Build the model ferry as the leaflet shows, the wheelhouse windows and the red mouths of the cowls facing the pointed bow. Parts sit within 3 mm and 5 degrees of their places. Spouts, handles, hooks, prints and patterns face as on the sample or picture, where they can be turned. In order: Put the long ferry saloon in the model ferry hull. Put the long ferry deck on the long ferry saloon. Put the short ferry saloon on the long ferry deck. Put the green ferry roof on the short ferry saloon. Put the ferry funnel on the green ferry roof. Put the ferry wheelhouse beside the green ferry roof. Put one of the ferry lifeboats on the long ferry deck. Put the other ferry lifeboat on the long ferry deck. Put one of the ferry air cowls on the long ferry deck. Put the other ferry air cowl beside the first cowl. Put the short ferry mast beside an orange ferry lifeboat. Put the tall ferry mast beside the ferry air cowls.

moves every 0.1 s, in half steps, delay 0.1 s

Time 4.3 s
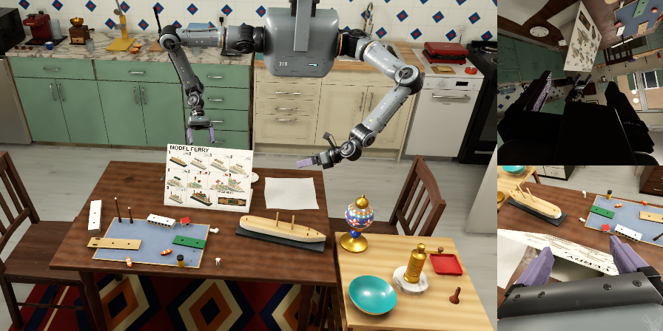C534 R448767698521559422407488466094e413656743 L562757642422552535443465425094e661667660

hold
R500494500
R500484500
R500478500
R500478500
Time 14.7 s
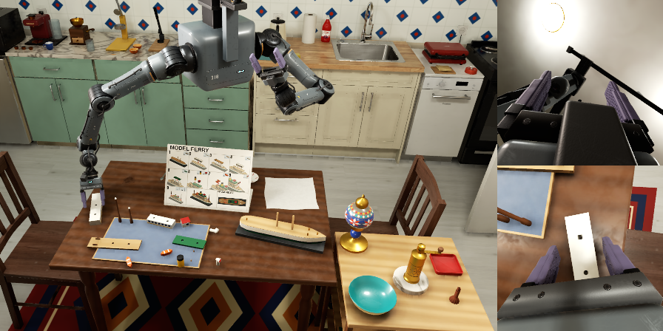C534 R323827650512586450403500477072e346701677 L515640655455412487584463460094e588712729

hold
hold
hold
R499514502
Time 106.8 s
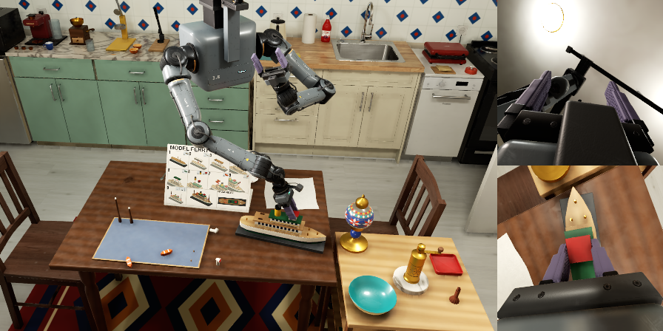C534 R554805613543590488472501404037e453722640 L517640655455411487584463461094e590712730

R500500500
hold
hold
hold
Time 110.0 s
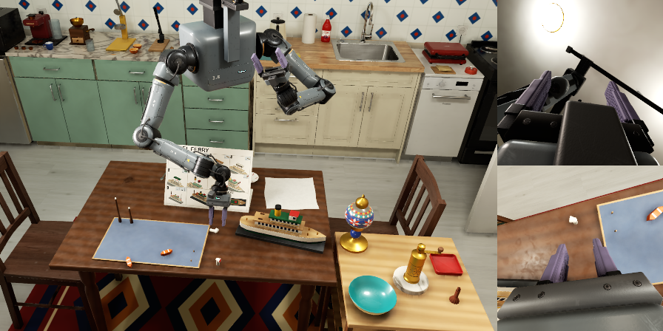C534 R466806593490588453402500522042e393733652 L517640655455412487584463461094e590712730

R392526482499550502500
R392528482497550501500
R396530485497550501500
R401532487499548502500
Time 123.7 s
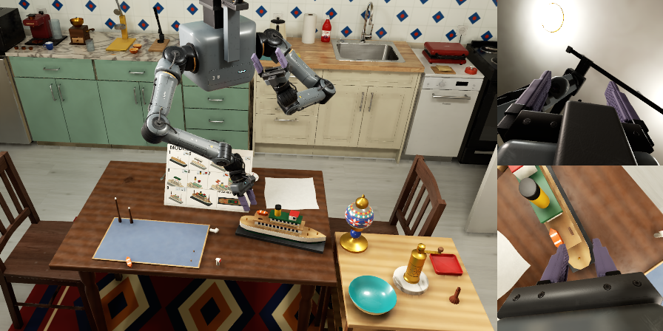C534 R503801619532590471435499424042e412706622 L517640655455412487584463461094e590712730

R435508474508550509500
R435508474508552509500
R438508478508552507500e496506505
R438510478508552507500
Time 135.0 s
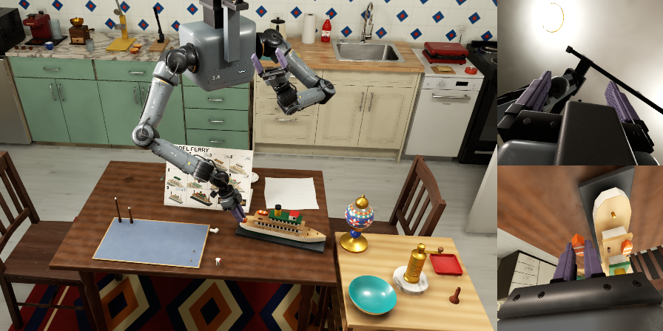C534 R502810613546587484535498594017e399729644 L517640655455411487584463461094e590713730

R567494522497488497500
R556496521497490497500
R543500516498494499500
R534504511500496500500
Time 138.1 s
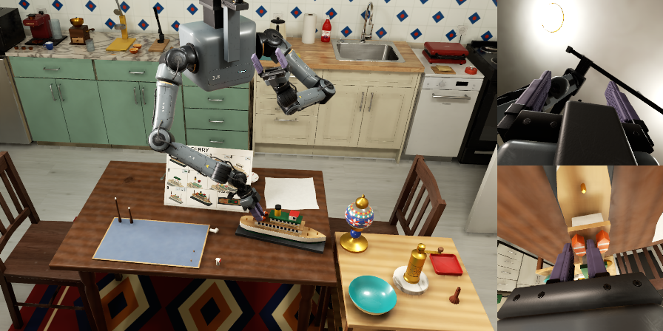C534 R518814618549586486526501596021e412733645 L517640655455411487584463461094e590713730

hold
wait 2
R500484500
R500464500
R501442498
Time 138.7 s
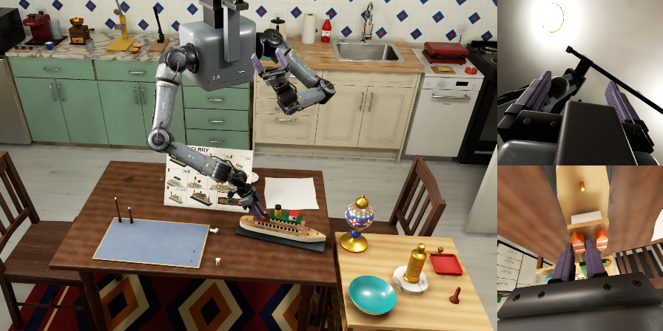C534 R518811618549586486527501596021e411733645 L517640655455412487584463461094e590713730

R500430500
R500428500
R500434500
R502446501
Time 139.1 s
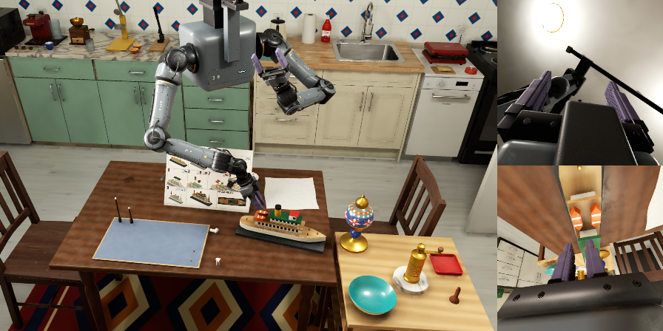C534 R518795618549586486527501596021e408730642 L517640655455412487584463461094e590713730

R502458501
R500472500
R500482500
R500492500
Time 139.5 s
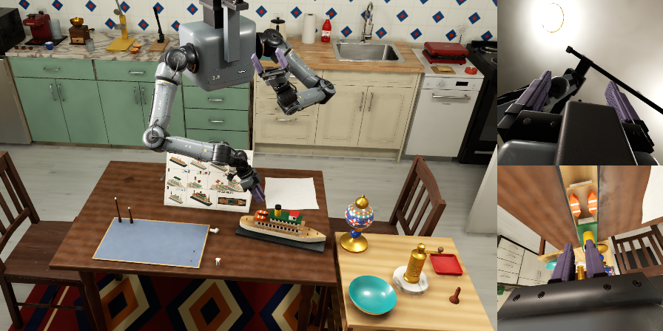C534 R518788619549586486527501596021e408729641 L517640655455411487584463461094e590713730

hold
hold
R500500500
B503505500
B510514500
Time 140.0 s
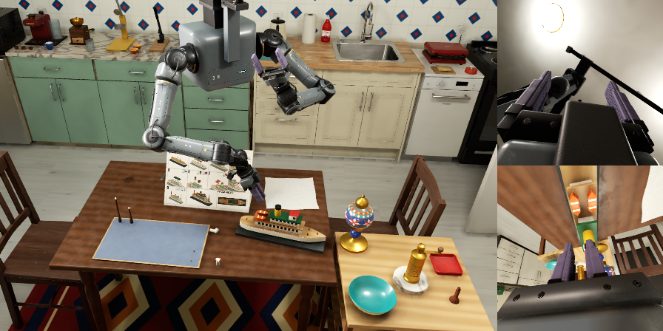C534 R518788618549586486526501596021e409729640 L517640655456411487584464461094e590713730

B517524500
B523533500
B528540500
B533545500
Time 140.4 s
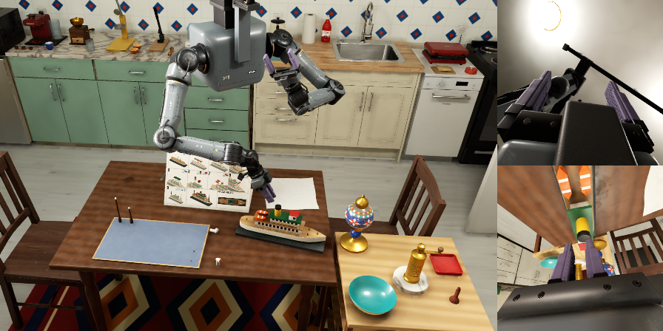C534 R535788618549586486526501596021e426729640 L534640654456411487585464461094e607713729

B536549500
B537551500
B537552500
B536550500
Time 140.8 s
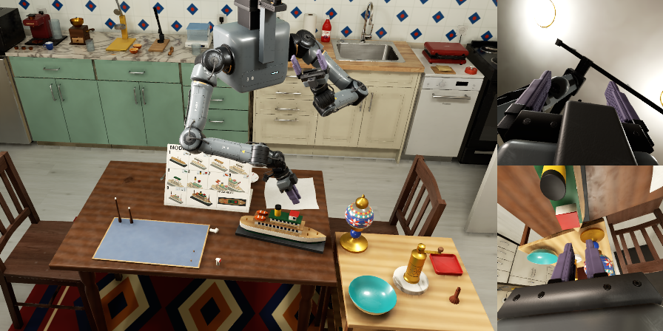C534 R563788616549586486526501596021e453729638 L562640652455411487584463461094e635713727

B533547500
B529541500
B524534500
B518526500
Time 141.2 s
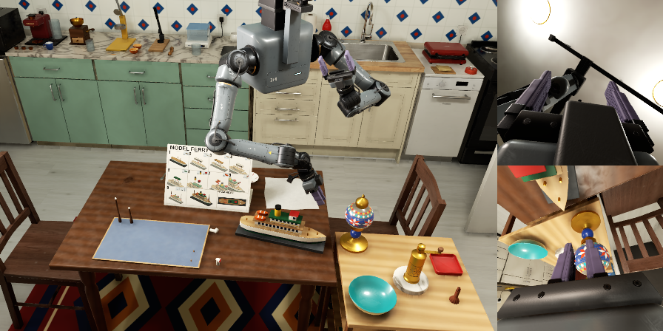C534 R587788615549586486526501596021e476729637 L585640651455412487584463461094e658713726

B512517500
B506507500
hold
hold
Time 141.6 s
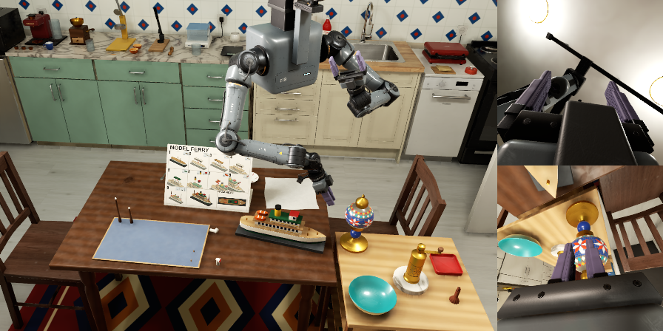C534 R592788614549586486526501596021e482729636 L591640651455412487584463461094e663713726

hold
hold
hold
hold
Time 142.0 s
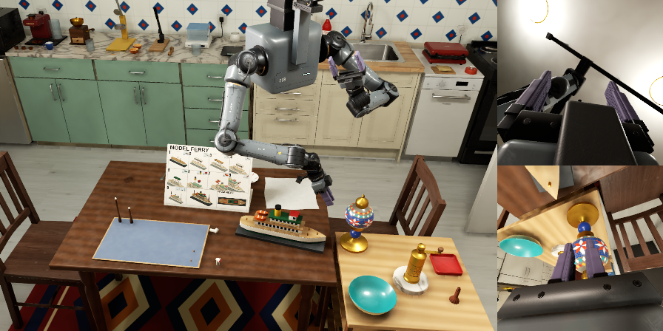C534 R592788614549586486526501596021e482729636 L590640651455411487584463461094e663713726

R487490500500500500510
R472482501501500503500
R448486504504500508500
R427494506504500512500
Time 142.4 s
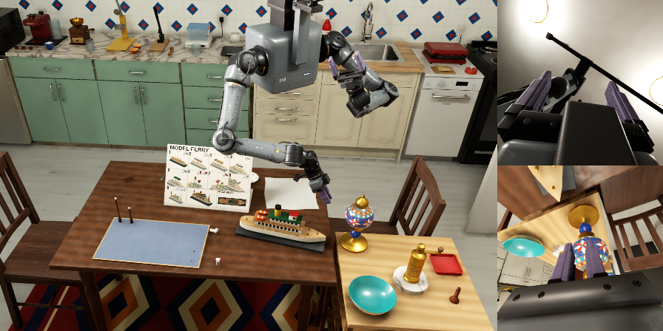C534 R585785615547587487526500596025e478727636 L590640651455412487584463461094e663713726

R407500508507500517500
R396504508510500520500
R393502507512500523500
R390502508511500525500e456454481
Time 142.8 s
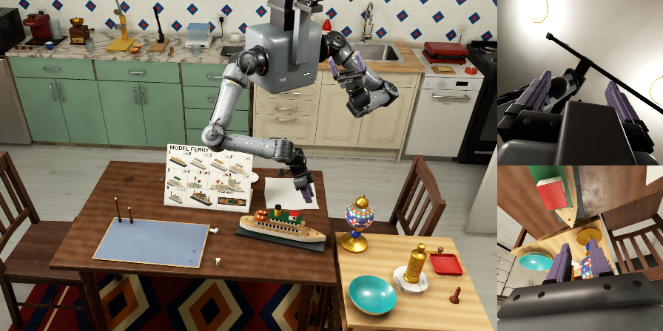C534 R560785617532594493527498596031e467721634 L590640651455412487584463461094e663713726

R390502508511500525500e453436470
R391502506511500525500e452426467
R388502508512500523500e454422472
R390502508512500523500e458424480
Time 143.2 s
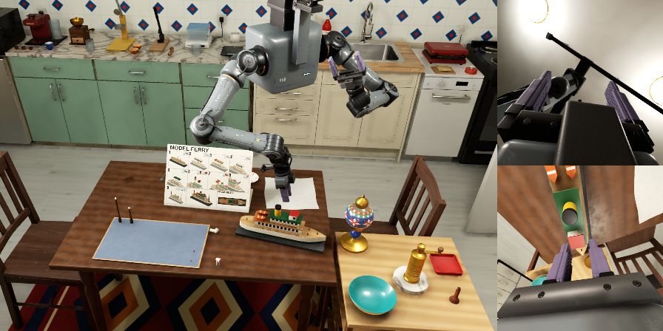C534 R539786618517599500527495596031e456706628 L590640651455412487584463461094e663713726

R390500508511500525500e465430484
R390500508511500525500e466442493
R390500508512500523500e468452502
R389500510512500523500e468458507
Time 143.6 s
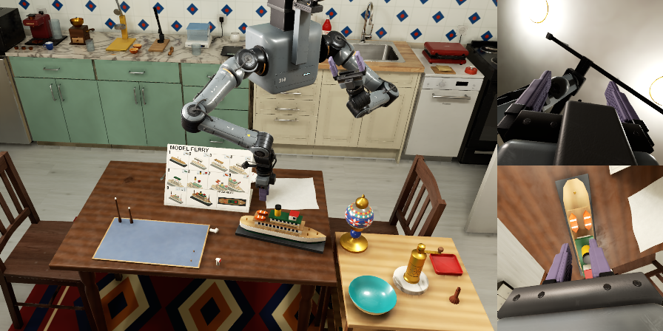C534 R514786620499600508529493596031e448692627 L590640651455412487584463461094e663713726

R390500508512500523500e472462508
R390500508511500525500e474466508
R392498509509500524500
R392500509512500523500
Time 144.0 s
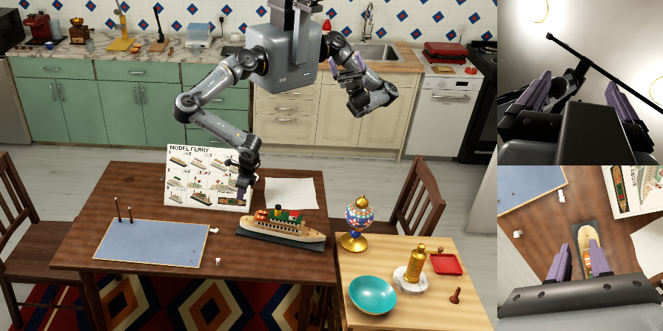C534 R490786622482597516530490595031e442685629 L590640651455412487584463461094e663713726

R396512508512500523500
R407530508509500524500
R432560507510500522500e526526485
R458586505508500520500e550538470
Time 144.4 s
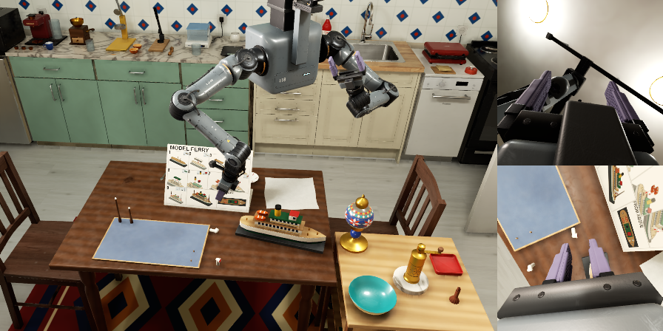C534 R470793624466591524532488594031e441686630 L590640651455411487584463461094e663713726

R479594499504498512500e552546475
R487592500
R489586503499500502500
R496576501
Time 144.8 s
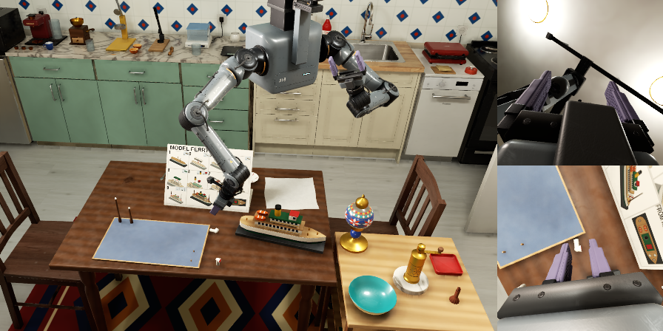C534 R466813624460588526533487594031e451697627 L590640651455411487584463461094e663713726

R500566500
R498556499
R498546499
R501536498
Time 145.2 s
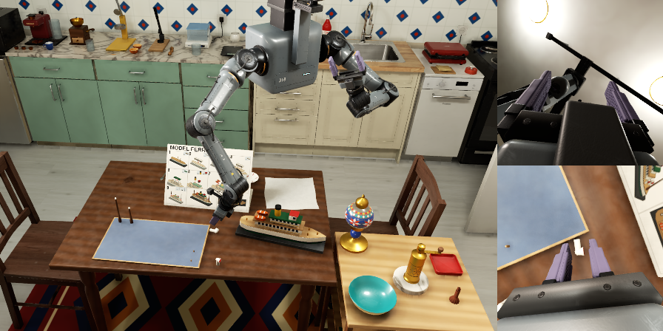C534 R465826624460588526533488594031e457705627 L590640651455411487584463461094e663713726

R503526499
R500516500
R500508500
R500502500
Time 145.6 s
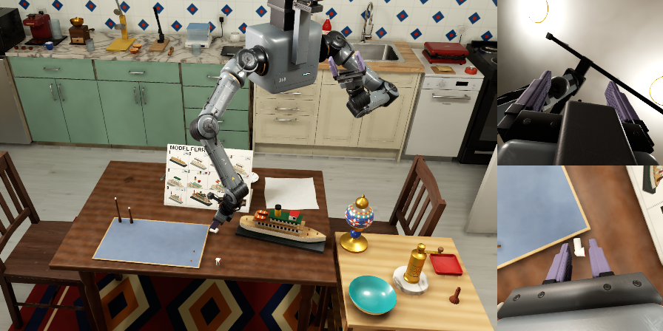C534 R466830624460588525533488594031e459708627 L590640651455411487584463461094e663713726

hold
hold
hold
R501514498500502500500
R501528498501504498500
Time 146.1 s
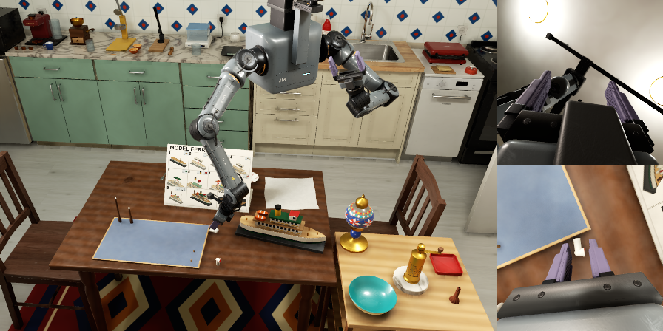C534 R466831624460588526533488594031e460708628 L590640651455411487584463461094e663713726

R503532499
R500528500500502500500
R500522500
R500514500
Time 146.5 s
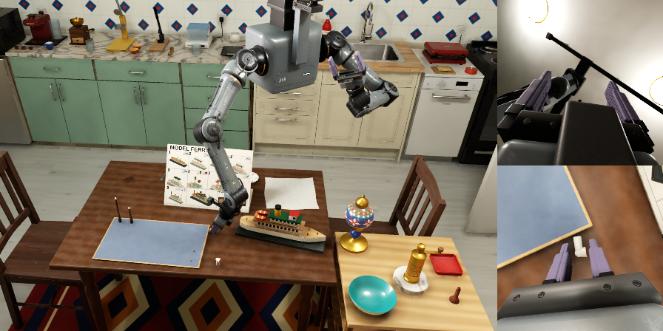C534 R466837623461588527535487593031e464713629 L590640651455411487584463461094e663713726

hold
hold
hold
R500500500500500500469
hold
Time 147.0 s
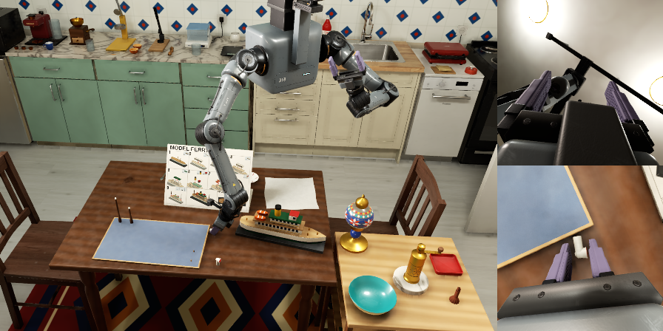C534 R466838623461588526535487593031e464713629 L590640651455411487584463461094e663713726

hold
hold
hold
hold
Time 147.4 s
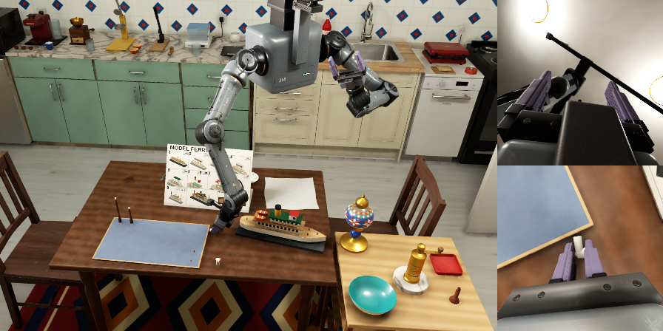C534 R466838623461588527535487593019e464713629 L590640651455411487584463461094e663713726

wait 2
R502482501
R502458501
R499432497
R499414497
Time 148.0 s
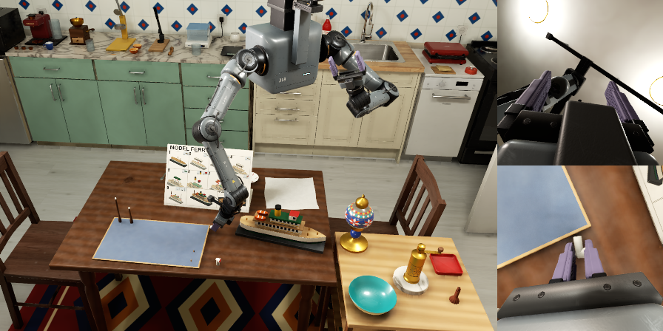C534 R466830623461588526535488593019e459707628 L590640651455412487584463461094e663713726

R502396501
R506386500
R511382499499506496500
R517384499497514489500
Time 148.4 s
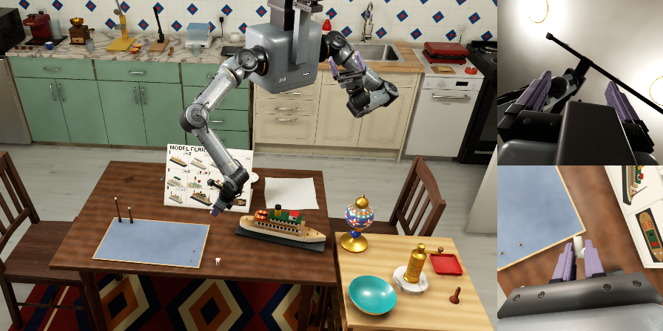C534 R468802623465590526537488592019e447693628 L590640651455412487584463461094e663713726

R525396500492524480500
R539412498488532473500
R562440497482536471500
R584466494480538470500
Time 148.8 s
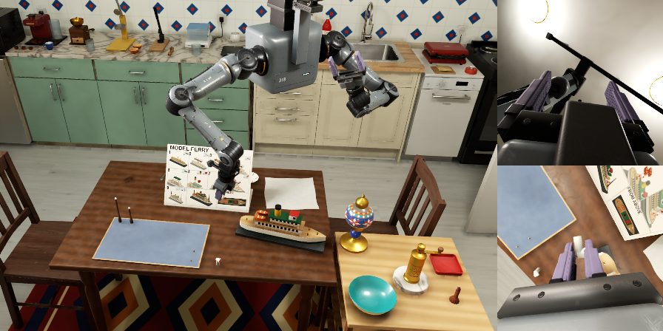C534 R476786623485596522553489584019e434678635 L590640651455411487584463461094e663713726

R599486492478538472500
R602496491477538474500
R602500489475538475500
R602502489472536476500
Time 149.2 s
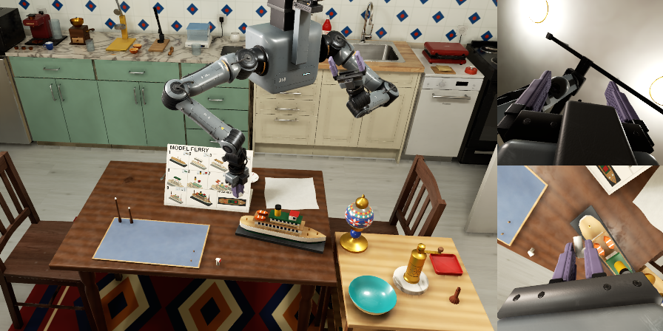C534 R498784621509599505573490567019e432677636 L590640651455411487584463461094e663713726

R600500489471536480500
R599500488468538481500
R599498488467538485500e537544472
R596498489466536487500e554554465
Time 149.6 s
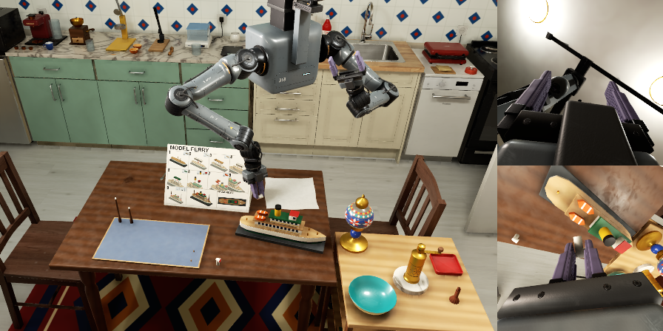C534 R520784619520595478588492546019e438684632 L590640651455411487584463461094e663713726

R595496485466536489500
R590498487467536491500
R579498490470532496500
R568496491473526498500e594596497
